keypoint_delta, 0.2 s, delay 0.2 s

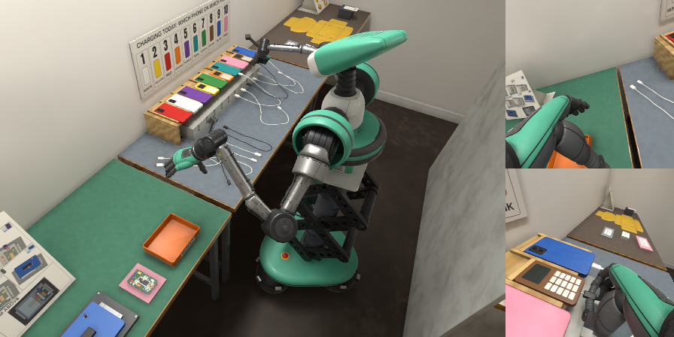R 70 906 1725, -36 92 19, 46 0 89, 0, tips 17 36 105, 19 56 107, 6 44 65, -10 41 57, -22 41 52. L -174 811 769, 1 98 18, 100 0 -4, 96, tips 15 12 123, 21 -106 124, 4 -106 125, -13 -107 122, -28 -104 102. Base. Camera 1014, 5 72 70, 100 -6 0

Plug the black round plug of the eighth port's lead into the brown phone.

R493499499499500501506500508t503515491i503485491m500501498r500500499l500500500 L499500500 B500500500
